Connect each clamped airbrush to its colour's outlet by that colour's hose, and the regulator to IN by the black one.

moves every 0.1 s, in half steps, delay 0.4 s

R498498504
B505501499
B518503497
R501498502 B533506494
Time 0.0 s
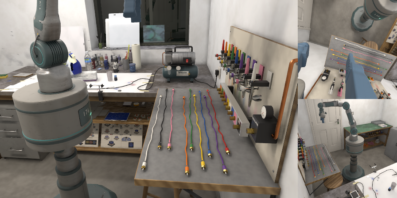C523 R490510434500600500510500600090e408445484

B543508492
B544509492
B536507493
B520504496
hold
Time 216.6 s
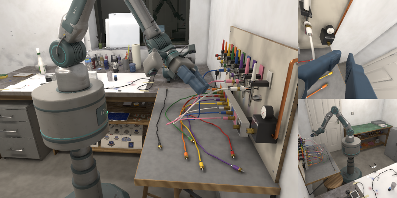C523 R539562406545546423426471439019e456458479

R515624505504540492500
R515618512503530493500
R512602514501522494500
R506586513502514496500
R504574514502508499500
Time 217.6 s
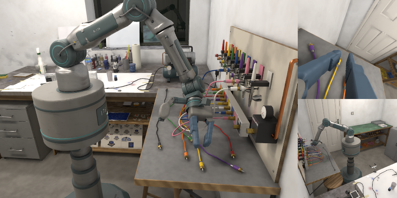C523 R538611402493552415401486500019e491499474

hold
hold
R498506482500498500500
R499516465499496498500
R497522459500494500500
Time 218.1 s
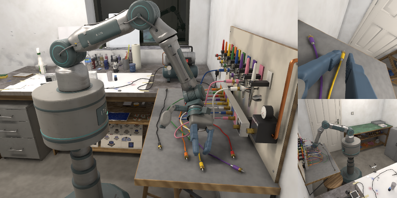C523 R538619403491552415401486502019e494505474

R500522467500494500500
R498520482
R498520494500500500490
R498512501500500507500
R498506501499500513500
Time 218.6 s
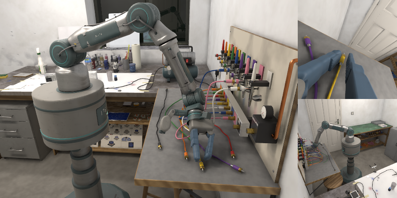C523 R538622398493552415401486499019e493507470

R498506501499500510500
hold
R498506501501500502497
R498506501501500502497
R498506501500500500497
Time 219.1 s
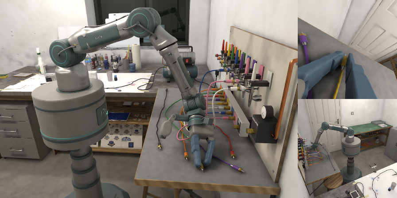C523 R538625395492552415402482498012e494512468

R497506502500500500505
hold
hold
R492476503500498500500
R483442507498492501500
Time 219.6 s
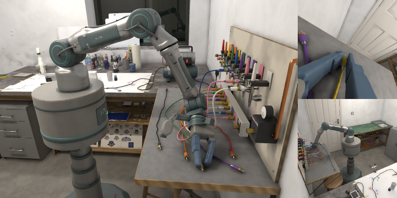C523 R539625395491552415402480498012e495512468

R466400513498484501500
R445382522499476503500
R437376525499472503500
R438378526499470503500
R441380534499468503500
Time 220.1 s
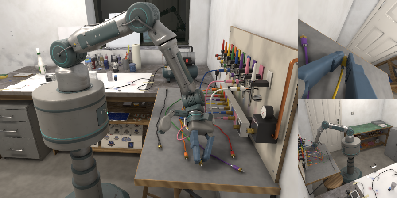C523 R537618395495551414402479494012e493507469

R445384548499468503500
R457400576498466504500
R472420602498464504500
R491448625497466502500
R505468635498468501500
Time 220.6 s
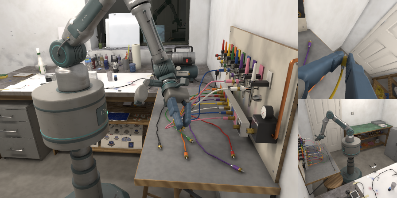C523 R522587403518552416408477467012e472472473

R513480640499468503500
R513484640499468503500
R511484641498468501500
R512484643498468501500
R515484643498468501500
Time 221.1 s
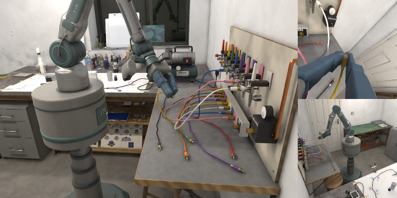C523 R518572431541551424423475442012e452454489

R517484642499468503500
R525484639501468502500
R535486637500468500500
R557486630498470501500
R576488622498472501500
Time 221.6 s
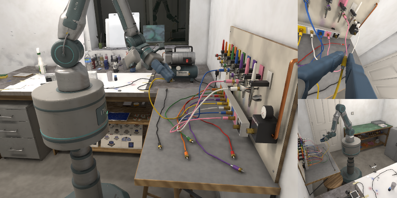C523 R521568468559550437442472423012e444449504

R595488608500474500500
R606490595500476500500
R612490587500478500500
R617490579500480500500
R620492562499480498500
